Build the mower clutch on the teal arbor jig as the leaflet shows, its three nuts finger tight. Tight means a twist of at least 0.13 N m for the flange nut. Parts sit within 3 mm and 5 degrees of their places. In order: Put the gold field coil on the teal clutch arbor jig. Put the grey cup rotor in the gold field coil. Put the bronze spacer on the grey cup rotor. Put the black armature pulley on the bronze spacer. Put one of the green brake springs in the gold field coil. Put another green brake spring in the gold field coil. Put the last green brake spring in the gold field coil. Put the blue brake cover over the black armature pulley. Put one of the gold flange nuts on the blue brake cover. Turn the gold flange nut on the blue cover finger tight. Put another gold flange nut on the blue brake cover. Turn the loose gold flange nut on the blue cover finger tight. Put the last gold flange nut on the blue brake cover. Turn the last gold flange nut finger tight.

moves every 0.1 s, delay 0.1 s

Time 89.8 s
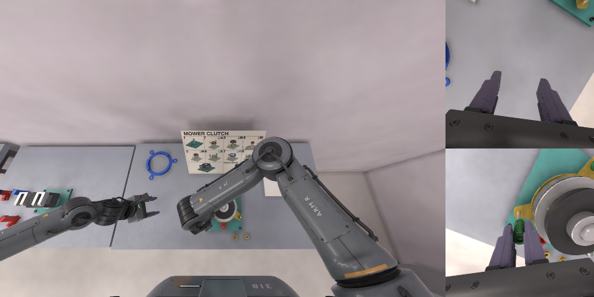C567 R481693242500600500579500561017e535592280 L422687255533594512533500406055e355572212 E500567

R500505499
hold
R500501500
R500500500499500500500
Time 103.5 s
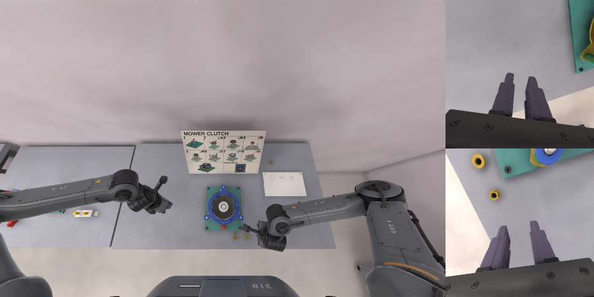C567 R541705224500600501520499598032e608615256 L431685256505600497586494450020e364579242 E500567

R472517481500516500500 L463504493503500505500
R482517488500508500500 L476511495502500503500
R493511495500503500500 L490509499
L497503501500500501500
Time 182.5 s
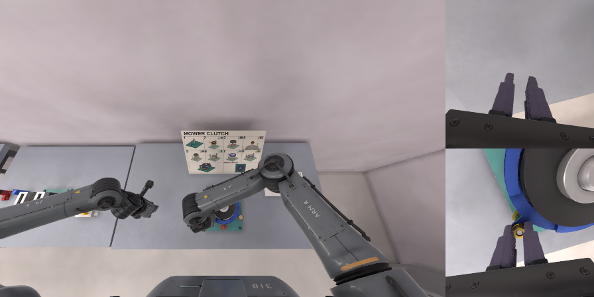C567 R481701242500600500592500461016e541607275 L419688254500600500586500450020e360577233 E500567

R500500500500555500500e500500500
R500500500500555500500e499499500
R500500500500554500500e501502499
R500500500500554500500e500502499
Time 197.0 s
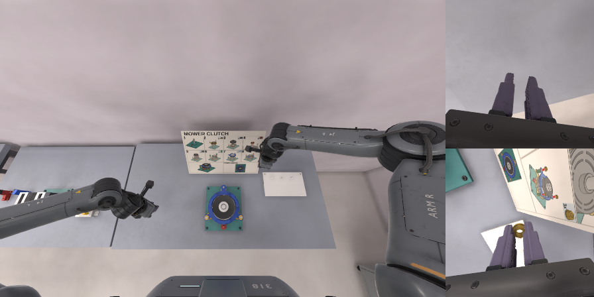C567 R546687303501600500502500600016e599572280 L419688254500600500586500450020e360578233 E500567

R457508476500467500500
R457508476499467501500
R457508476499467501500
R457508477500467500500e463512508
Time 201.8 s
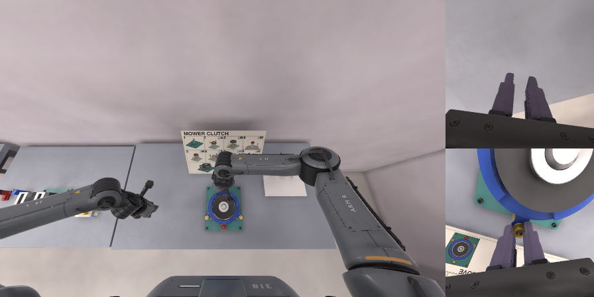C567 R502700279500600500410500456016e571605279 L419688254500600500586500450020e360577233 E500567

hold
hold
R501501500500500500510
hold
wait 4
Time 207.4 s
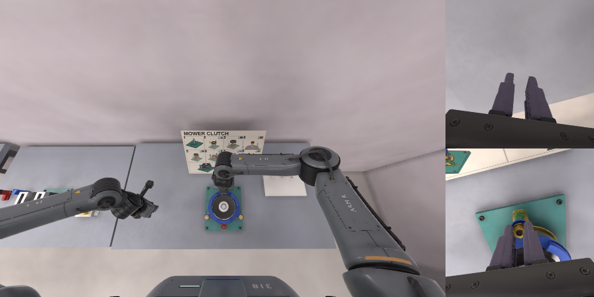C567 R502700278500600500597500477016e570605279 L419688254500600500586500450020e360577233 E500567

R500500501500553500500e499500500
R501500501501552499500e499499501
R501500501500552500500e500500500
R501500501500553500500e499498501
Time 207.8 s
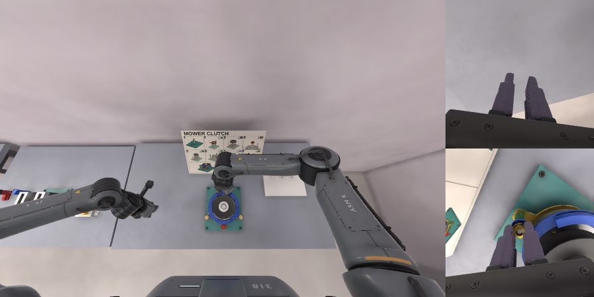C567 R502700278500600500560500420016e570604279 L419688254500600500586500450020e360577233 E500567

R501500501500553499500e499502499
R501500501500553499500e499500500
R501500501500553500500e500501499
R501500501500552500500e500500500
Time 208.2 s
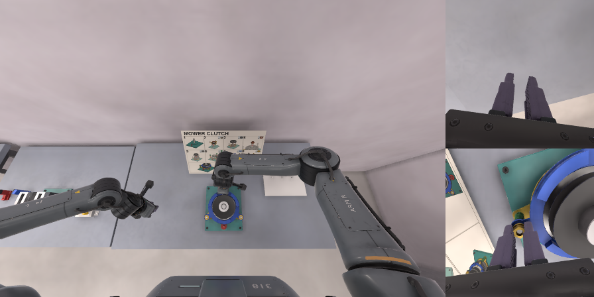C567 R502700279500600500483500402016e570605279 L419688254500600500586500450020e360578233 E500567

R501500500500552500500e499499501
R501500500500553499500e499499501
R501500500500550499500
R501500500500543500500
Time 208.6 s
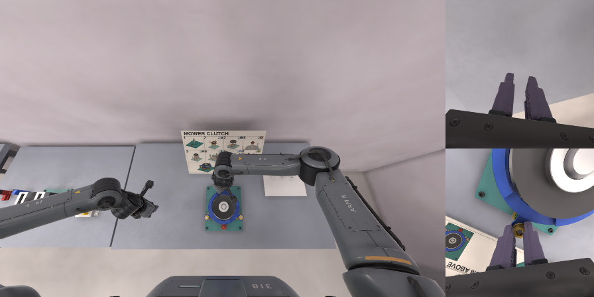C567 R502700279500600500417500444016e570604279 L419688254500600500586500450020e360577233 E500567

R501500500500531500510
R501500500500515500500
hold
hold
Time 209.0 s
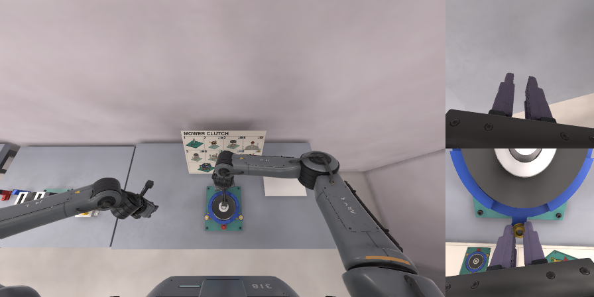C567 R502700279500600500402500478016e572608277 L419688254500600500586500450020e360577233 E500567

hold
R499500500500500500500
R499500500e498497502
hold
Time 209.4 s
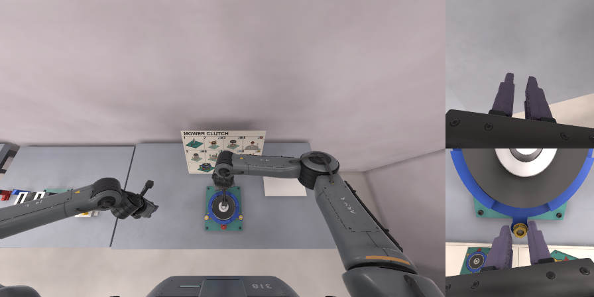C567 R502700279500600500402500478026e571608277 L419688254500600500586500450020e360577233 E500567

hold
hold
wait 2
R500500500500481500500
R500500500500462500500
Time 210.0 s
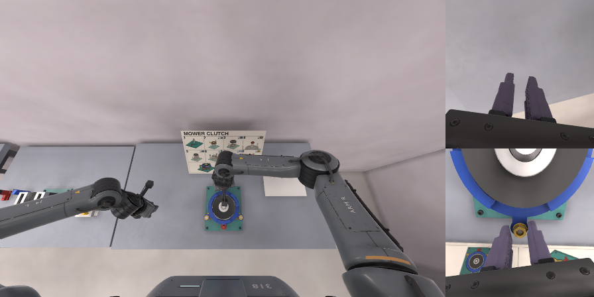C567 R502700279500600500403500474026e571607278 L419688254500600500586500450020e360577233 E500567

R500500500500452500500
R500500500500448500500e494483509
R500500500500446500500
R500499500500445500500
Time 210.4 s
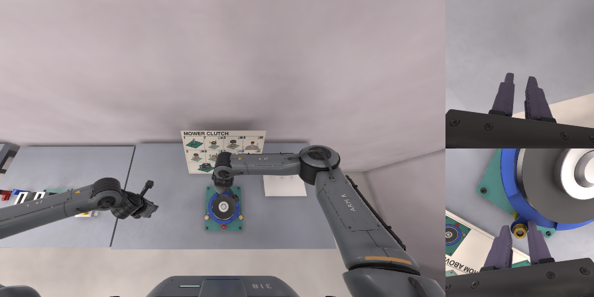C567 R502700279500600500446500416026e569600281 L419688254500600500586500450020e360577233 E500567

R500500499500446500500e492483508
R500500500500446500500
R500499501500445500500
R500499500500445500500
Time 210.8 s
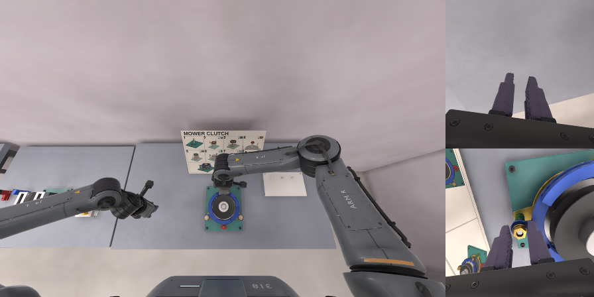C567 R502700279500600500526500404026e565593284 L419688254500600500586500450020e360577233 E500567

R500500500500446500500e488480506
R500500500500446500500
R500500500500446500500
R500500500499446500500
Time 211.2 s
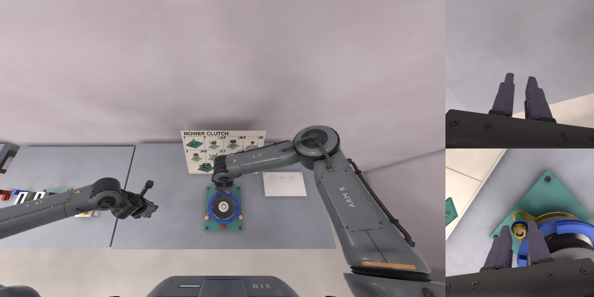C567 R502700279500600500584500446026e561587286 L419688254500600500586500450020e360577233 E500567

R500500500500446500500e493489502
R500500500500445500500e499499500
R500500500500445500500e502504499
R500500500500446500500e499499500
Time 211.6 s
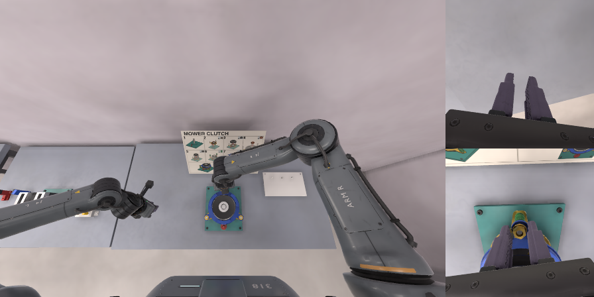C567 R502701279500600500593500536026e558583287 L419688254500600500586500450020e360577233 E500567

R500500500500446500500e498500500
R500500500500445500500e501501500
R501500500500445500500e501500500
R500500500500446500500e500500500
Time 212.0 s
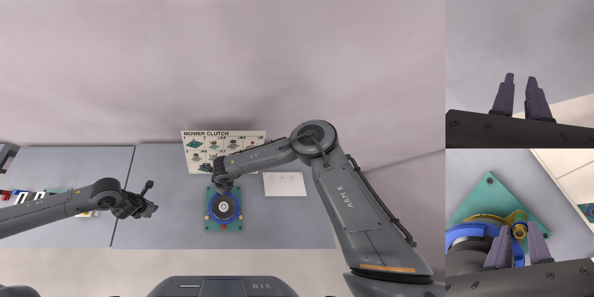C567 R502700279500600500536500593026e558583287 L419688254500600500586500450020e360577233 E500567

R500500500500446500500e499500500
R500500500500446500500e499500500
R500500500500451500500e500500500
R500500500500459500474
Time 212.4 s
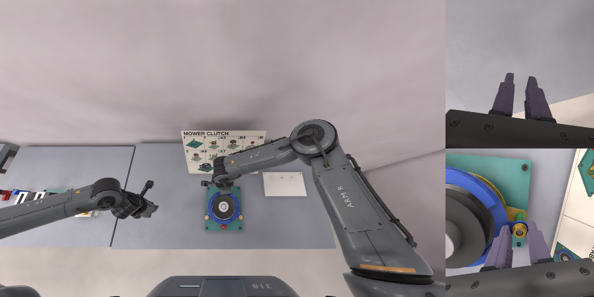C567 R502700279500600500466500594026e558583287 L419688254500600500586500450020e360578233 E500567

R500500500500477500500
hold
hold
R500500500500504500500
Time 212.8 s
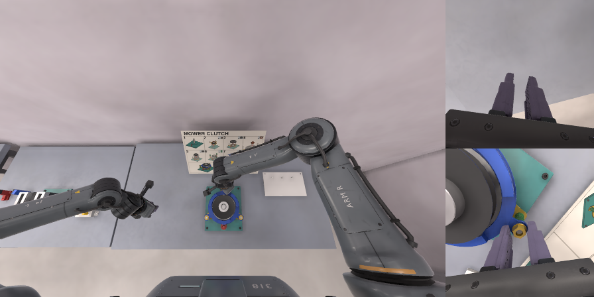C567 R502700279500600501433500574026e557581287 L419688254500600500586500450020e360578233 E500567

R500500500500518500500
R500500500500532500500
R500500500500542500500
R500500500500548500500
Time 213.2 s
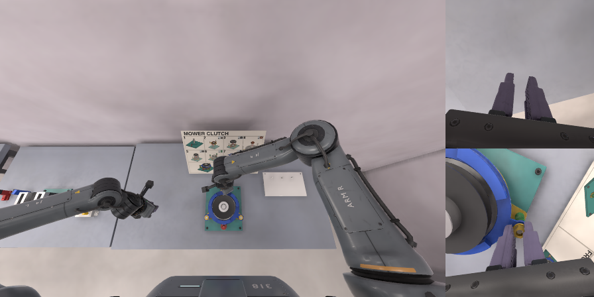C567 R502700279500600500462500592016e560586287 L419688254500600500586500450020e360577233 E500567

R500500500500551500500
R500500501500551500500
R500500501500550500500
R500500501500550500500
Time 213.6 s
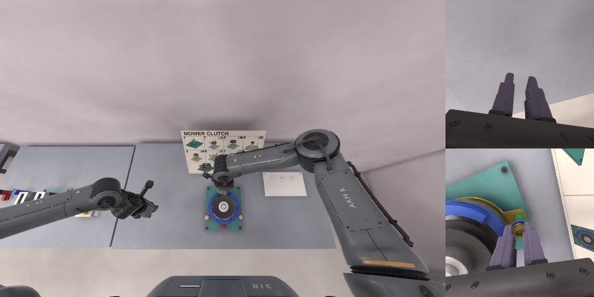C567 R502700279501600500537500593016e565593284 L419688254500600500586500450020e360577233 E500567

R500500501500551500500
R500500501501551500500
R500500501501551500500
R500500501500551500500
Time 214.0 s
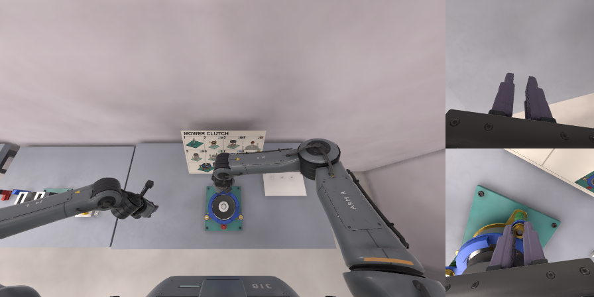C567 R502700278500600500591500540016e569601281 L419688254500600500586500450020e360577233 E500567

R500500501500550500500
R500500501501551500500e503506497
R500500501501551500500e501501499
R500500501500550500500e500500500
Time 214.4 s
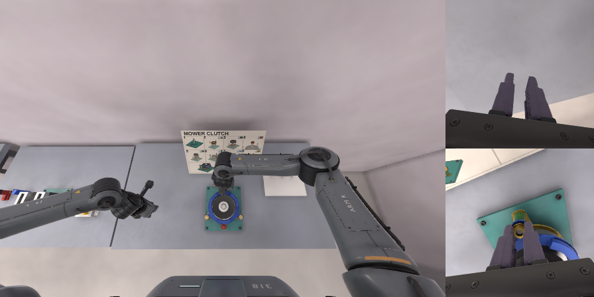C567 R502700278500600500593500465016e570605279 L419688254500600500586500450020e360577233 E500567

R501500501500550500500e501501500
R501500501501551500500e500500500
R501500501501551500500e500500500
R501500501500551500500e500499500
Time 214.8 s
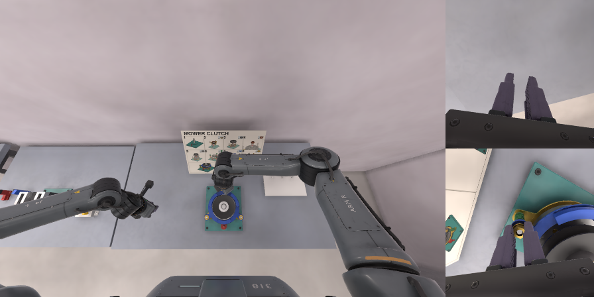C567 R502701278500600500542500409016e570605279 L419688254500600500586500450020e360578233 E500567

R501500501500551500500e500501499
R501500501500551500500e500500500
R501500501500551500500e500501500
R501500500500550499500e498497502
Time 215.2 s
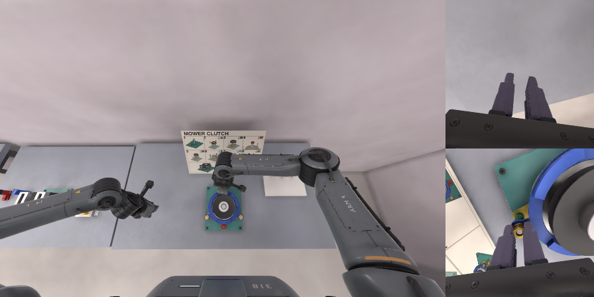C567 R502701279500600500476500403016e570605279 L419688254500600500586500450020e360578233 E500567

R501500500500550499500
R501500500500550500500e502508495
R501500500501545500500
R501500500500536500510
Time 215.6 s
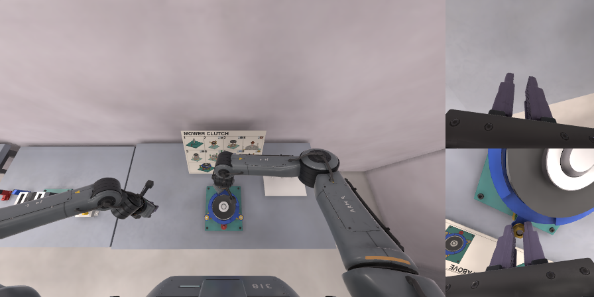C567 R502701279500600500411500455016e571608277 L419688254500600500586500450020e360578233 E500567

R501500500500522500500
hold
R500500500500502500500
hold
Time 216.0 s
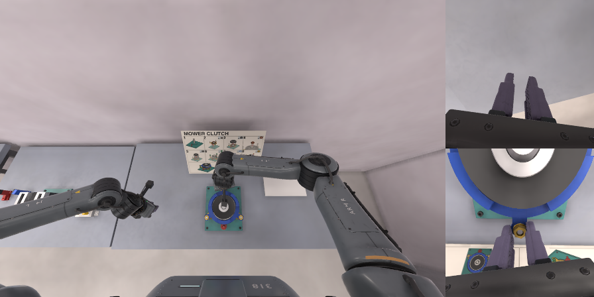C567 R502701279500600500402500480026e572610276 L419688254500600500586500450020e360578233 E500567

hold
hold
hold
hold
R500500500500481500500
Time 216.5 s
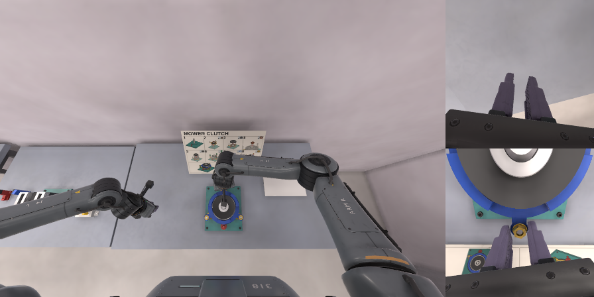C567 R502701279500600500402500481026e572610276 L419688254500600500586500450020e360578233 E500567

R500500500500461500500
R500499500500452500500e495484510
R500499500500448500500
R500500500500446500500
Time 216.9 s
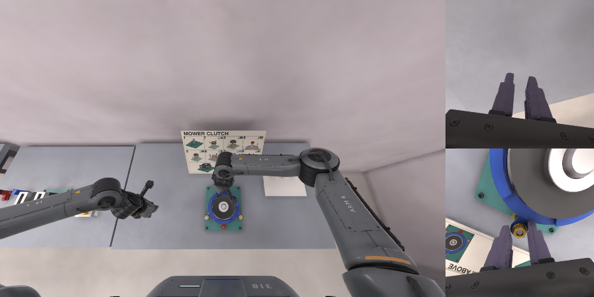C567 R502701279500600500436500423026e570604280 L419688254500600500586500450020e360577233 E500567

R500500500500445500500
R500500500500445500500e492483508
R500500500500446500500
R500500500500446500500
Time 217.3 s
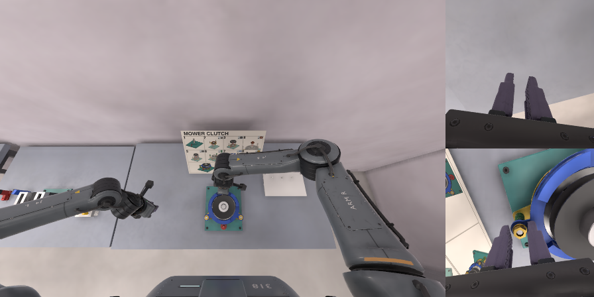C567 R502701279500600500514500401026e567597283 L419688254500600500586500450020e360578233 E500567

R501500500500446499500e489482507
R500499500500445500500
R500499500500445500500
R501500500500445500500e487479506
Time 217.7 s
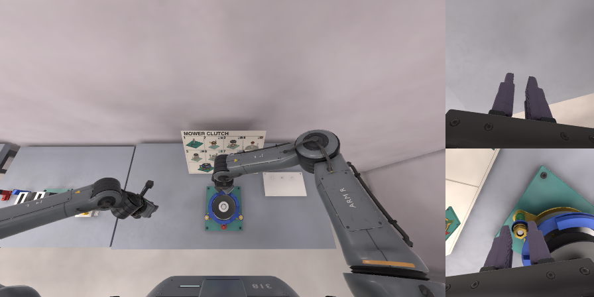C567 R502701279500600500583500444026e563589286 L419688254500600500586500450020e360578233 E500567

R500500500499446500500
R500499500500446500500e489489502
R500500500500446500500e494493501
R500500500500446500500e497499500
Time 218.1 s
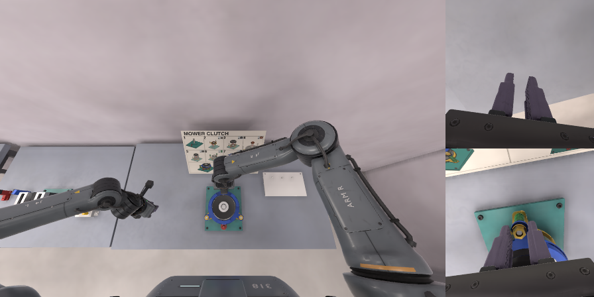C567 R502701279500600500597500523026e558583287 L419688254500600500586500450020e360578233 E500567

R500500500500445500500e501501500
R500500500500445500500e501501500
R500500500500446500500e500500500
R500500500500446500500e500499500
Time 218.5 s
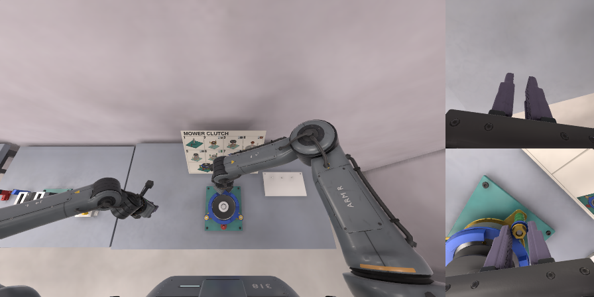C567 R502700279500600500548500587026e558583287 L419688254500600500586500450020e360577233 E500567

R500500500499445500500e499499500
R500500500499445500500e500500500
R500500500500447500500e502501500
R500500500500451500500e499499500
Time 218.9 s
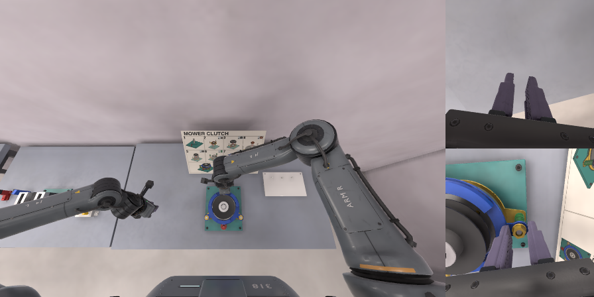C567 R502701279500600500468500595026e558583287 L419688254500600500586500450020e360578233 E500567

R500500500500459500474e501501500
R500500500500477500500
hold
hold
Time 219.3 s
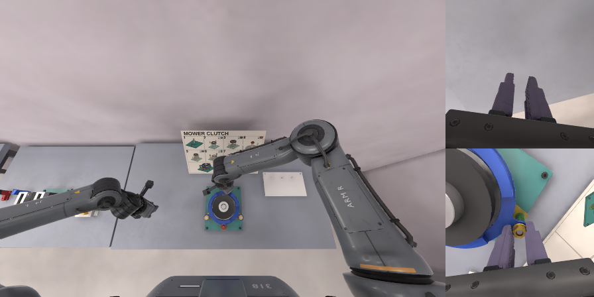C567 R502700279500600500435500576016e558583287 L419688254500600500586500450020e360577233 E500567

R500500500500504500500
R500500500500518500500
R500500500500532500500
R500500500500542500500
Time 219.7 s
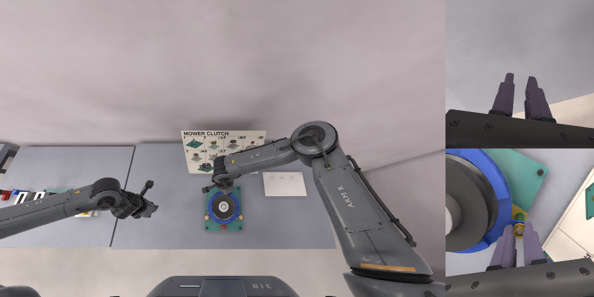C567 R502700279500600500457500590016e560585287 L419688254500600500586500450020e360577233 E500567

R500500500500548500500
R500500500500550500500
R500500501500551500500
R500500501500551500500
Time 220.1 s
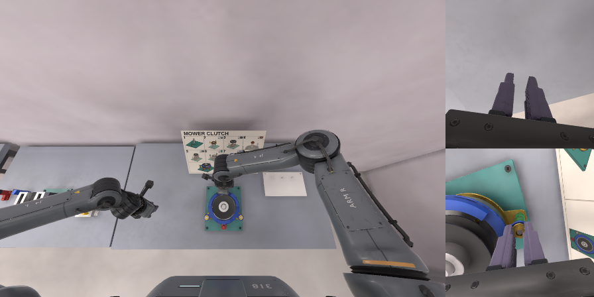C567 R502701279500600500521500598016e564591285 L419688254500600500586500450020e360577233 E500567

R500500501501551500500
R500500501501551500500
R500500501500551500500
R500500501500550500500
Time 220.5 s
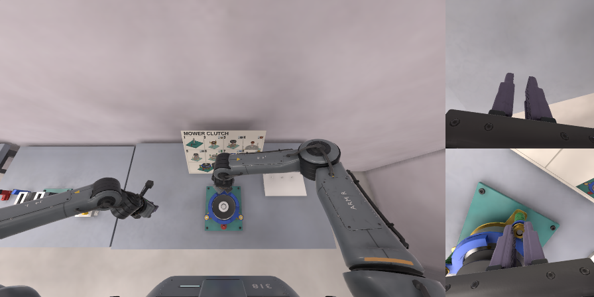C567 R502701278500600500588500547016e569600281 L419688254500600500586500450020e360577233 E500567

R500500501501550500500
R500500501501551500500e504511494
R500500501500551500500e501503498
R500500501500551500500e501501499
